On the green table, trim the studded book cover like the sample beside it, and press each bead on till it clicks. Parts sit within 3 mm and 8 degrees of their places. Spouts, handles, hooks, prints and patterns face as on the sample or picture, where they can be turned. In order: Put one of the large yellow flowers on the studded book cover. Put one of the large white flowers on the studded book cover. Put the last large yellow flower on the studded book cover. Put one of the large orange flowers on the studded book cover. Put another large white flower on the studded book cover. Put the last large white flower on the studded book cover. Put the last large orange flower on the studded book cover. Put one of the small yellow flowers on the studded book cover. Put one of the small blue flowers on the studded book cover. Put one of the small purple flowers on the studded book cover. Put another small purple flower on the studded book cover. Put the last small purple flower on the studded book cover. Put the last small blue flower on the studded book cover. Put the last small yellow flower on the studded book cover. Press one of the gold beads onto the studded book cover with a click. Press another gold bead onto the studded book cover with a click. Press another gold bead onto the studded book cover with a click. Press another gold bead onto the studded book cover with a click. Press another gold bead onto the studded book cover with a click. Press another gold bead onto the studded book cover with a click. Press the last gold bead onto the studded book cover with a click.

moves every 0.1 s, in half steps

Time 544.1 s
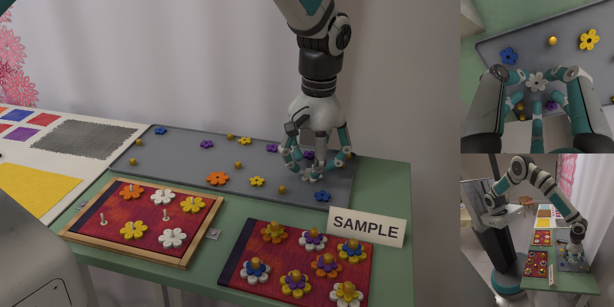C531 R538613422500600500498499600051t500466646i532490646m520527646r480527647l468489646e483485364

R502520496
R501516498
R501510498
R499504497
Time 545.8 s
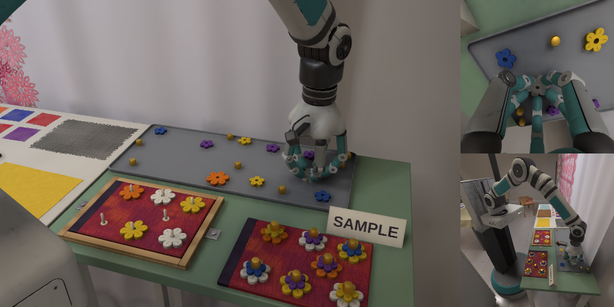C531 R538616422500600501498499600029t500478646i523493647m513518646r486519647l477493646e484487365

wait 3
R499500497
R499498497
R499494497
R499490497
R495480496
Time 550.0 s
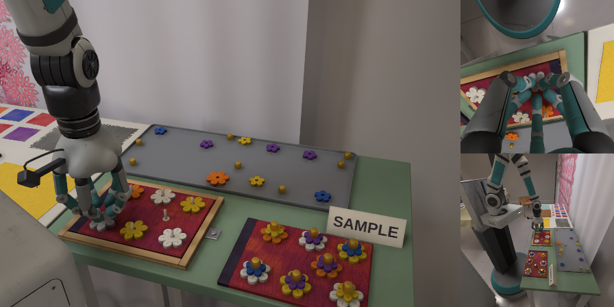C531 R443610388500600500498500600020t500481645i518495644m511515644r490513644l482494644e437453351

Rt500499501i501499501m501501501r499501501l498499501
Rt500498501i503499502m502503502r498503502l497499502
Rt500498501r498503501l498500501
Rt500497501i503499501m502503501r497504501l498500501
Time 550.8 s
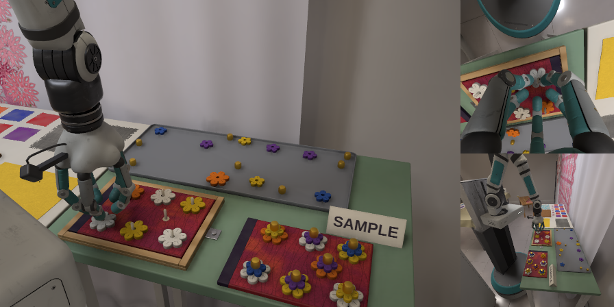C531 R445607390500600500498500600031t500477647i522493647m514519646r486519647l478493647e438452349

R554468536500494500500t500494500i506498500m503505500r496505500l494498500
R573476548500490500500t500492500i508497500m505507500r495507500l492497500
R583486554500484500500
R587494556500482500500
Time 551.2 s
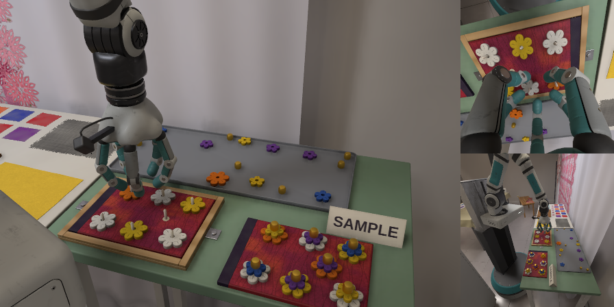C531 R462603401499600500488500599046t500469647i529490647m518525646r482525646l470490647e443453349

R587500556501482498500
R585508555501480498500
R585512555501480498500
R582518554501482498500
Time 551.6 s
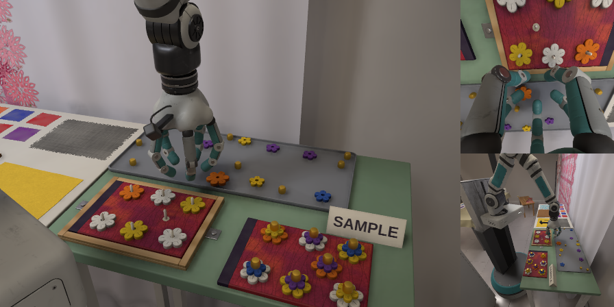C531 R481605414499600500474500597048t500468647i530490647m519526647r481526647l470490647e453460357

R573522548501482498500
R554524536501484498500
R535524521501490498500
R516516509501494498500
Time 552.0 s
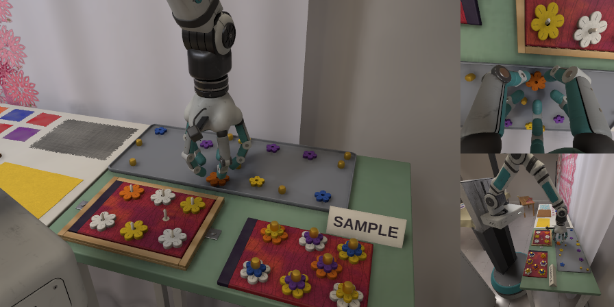C531 R491611421500600499464500593048t500468647i530490647m519526647r481526647l469490647e460468364

hold
R501500498
hold
hold
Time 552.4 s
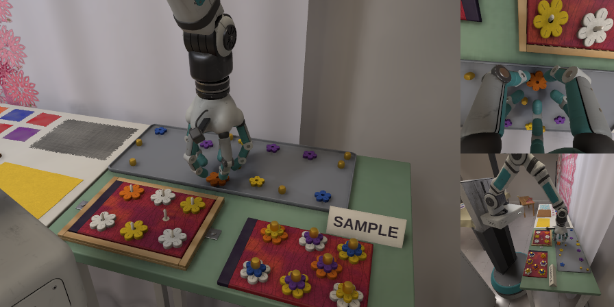C531 R492611421500600500464500593048t500468647i530490647m519526647r481526647l469490647e461469365

R499506497502500501500
R500516496504500502500
R500520496
R501516498
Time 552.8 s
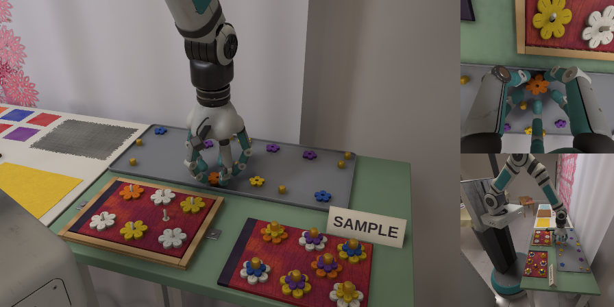C531 R491615421500600501464499593048t500468647i530490647m519526647r481526647l469490647e462470366

R501510498
R499506497
hold
hold
Rt500503500i499500501m498498500r501498500l502501500
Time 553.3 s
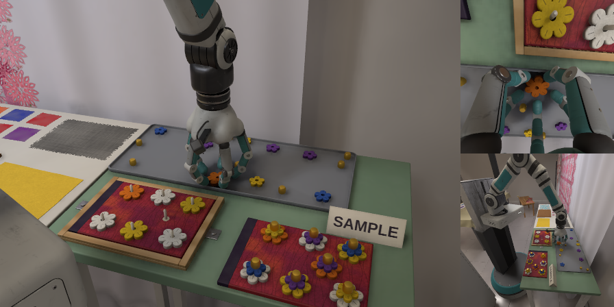C531 R491616421500600501464499593048t500468647i529490646m519526647r481526647l470490647e462471367

Rt500506500i496502501m496495500r503495500l506502500
Rt500509500i492503500m495493500r505493500l509503500
Rt500505500i493502500m494492500r506491500l510503500
Rt500503500m497496500r503496500l505502500
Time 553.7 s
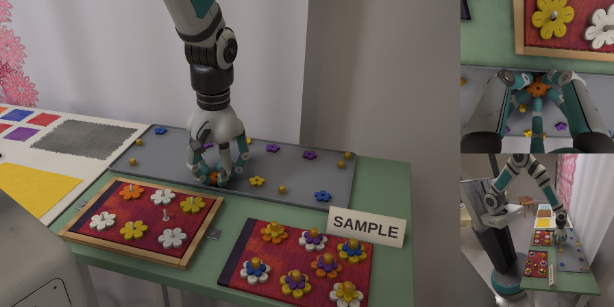C531 R491616421500600501464499593034t500475647i523493647m515520647r485521648l476492648e462471367

Rt500502499i498500499m499498499r501498499l503501499
Rt500505498i496501498m497497497r502496497l505502497
Rt500504498
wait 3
R502498496
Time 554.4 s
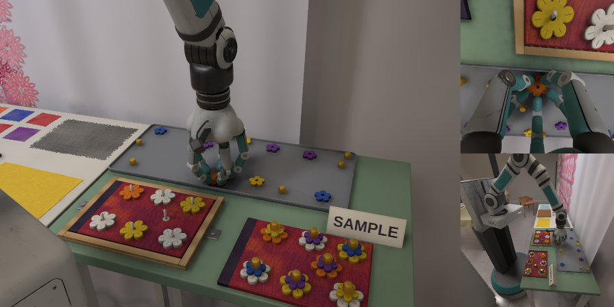C531 R491616421500600501464499593030t500478646i522493646m514519646r486519646l478492646e462471367

R502494496
R499490497
R499482497
R497474492
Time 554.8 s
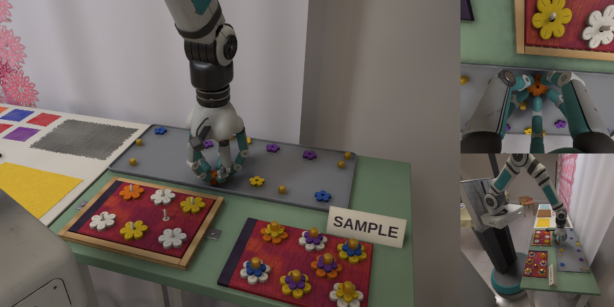C531 R491614421500600501464499593030t500478646i522493646m514519646r486519646l478492646e462470366

R487460479500498500500
R478450465500496500500
R462454445500490500500
R451466430500486500500
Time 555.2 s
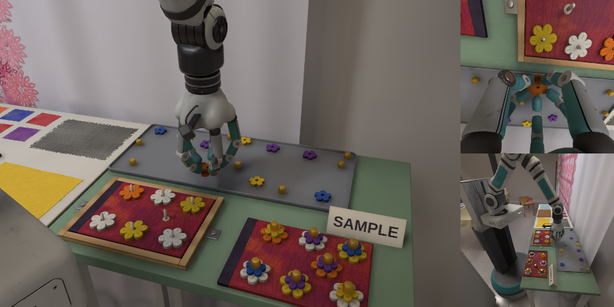C531 R486605414500600501460499592030t500478646i522493646m514519646r486519646l478492646e457462358

R446482421500486500500
R447494419497486501500
R449504425497486501500
R456510434498486499500
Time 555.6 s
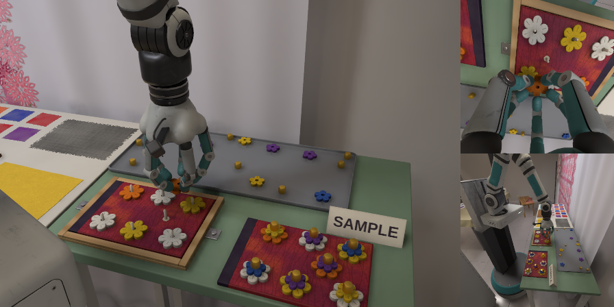C531 R476603399500600501452499588030t500478646i522493646m514519646r486519646l478492646e450454349

R468516452500490500500
R480516470499494502500
R493510486
R498502495500498500500
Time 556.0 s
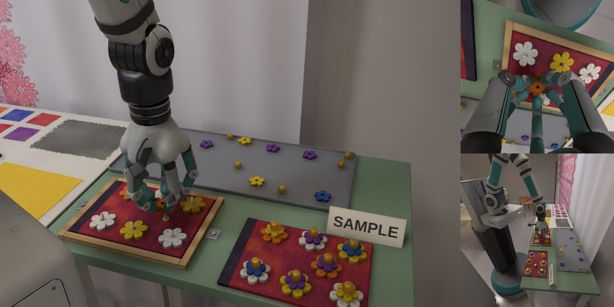C531 R470607390500600500446500584030t500478646i522493646m514519646r486519646l478492646e449453348

hold
hold
R501500498
R503502499
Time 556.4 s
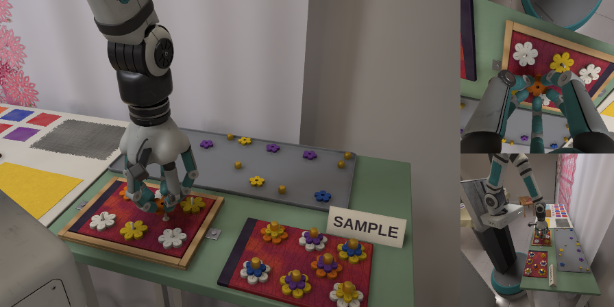C531 R470607390500600500445500584030t500478646i522493646m514519646r486519646l478492646e449453348

R503502499
R501504498
R501508498
R501510498
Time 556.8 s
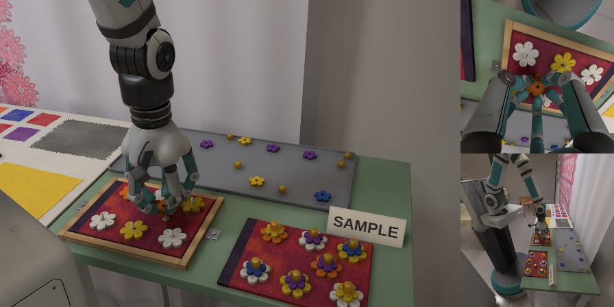C531 R470608390500600500445500584030t500478646i522493646m514519646r486519646l478492646e450454349

R501510498
R501508498
R499508497
R500508496
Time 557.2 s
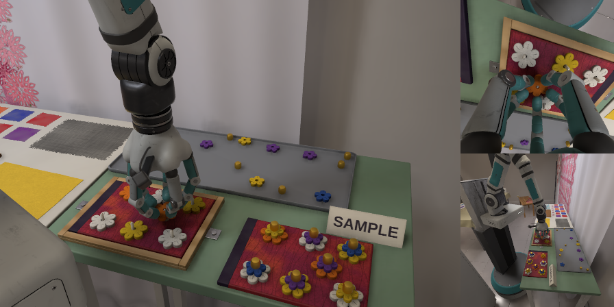C531 R470611390500600500445500584030t500478646i522493646m514519646r486519646l478492646e451456351

R500510496
R501510498
R501508498
R501504498
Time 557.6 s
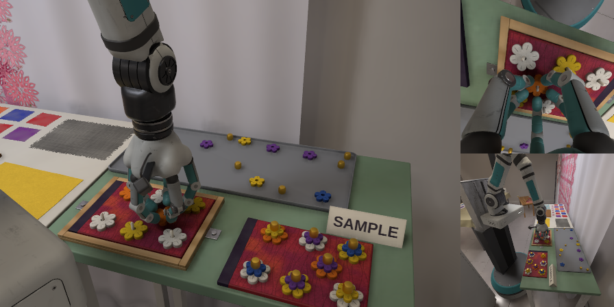C531 R470613390500600500445500584030t500478646i522493646m514519646r486519646l478492646e452457353

hold
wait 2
Rt500499500i499500499m499499499r501499499l502501499
Rt500496501i502499500m501501500r499502500l498500500
Rt500495501i504499500m502503501r498504501l496499500
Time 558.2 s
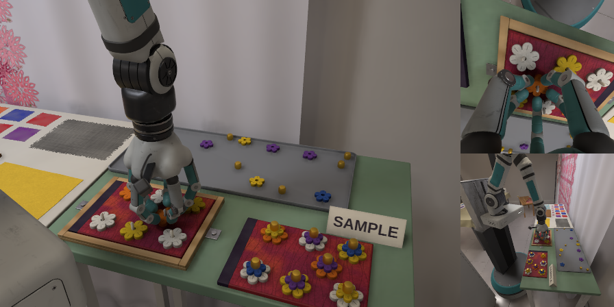C531 R470613390500600500445500584031t500477646i522493646m514519646r486519646l478492646e452457353

Rt500495501m502504501
hold
R501496498r499501500
R504482500
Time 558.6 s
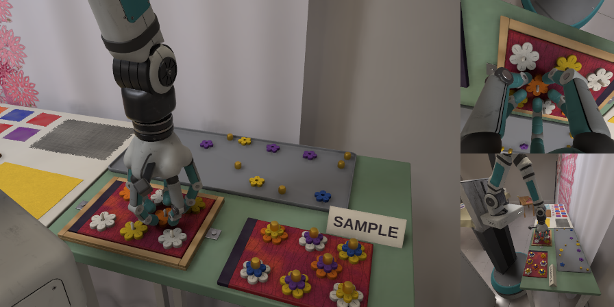C531 R470613390500600500445500584039t500472647i526492646m516523647r484522647l474491646e452457353

R513466505t500502500i499500500m499498500r501498500l501501500
R538458523500494500500t500502499m499498499r501498499
R563458542500488500500t500504498i496501498m497495498r503496498l505502498
R580472553500478500500t500503500i498501500m499498500r501498500l502500500
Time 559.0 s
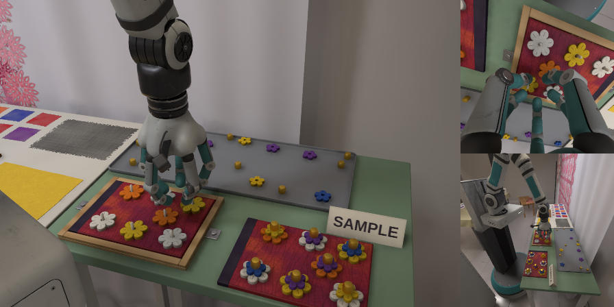C531 R478605396500600500442500581035t500474646i525492646m515521646r485520646l475492646e453455349

R589488557500470500500t500502500i498501499m498498499r502498499l503501499
R592500560500468500500t500501500i498501499m498498499r502498499l502500499
R590508559500468500500t500500501i500500501m500500501r500500501l500500501
R585518555501466498500t500502500i498500500m499498500r501499500l502501500
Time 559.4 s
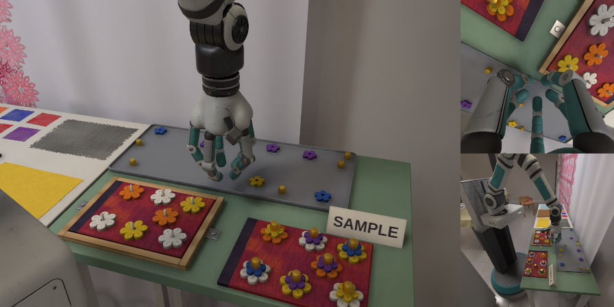C531 R498605409499600500424500565030t500476646i522493645m513518645r487518645l478493645e462463356

R576524547501468498500t500500501i502499501m501501501r499502501l499500501
R555528534501476498500i500500501
R531526519503484499500r499501501
R512514507503492499500t500499500
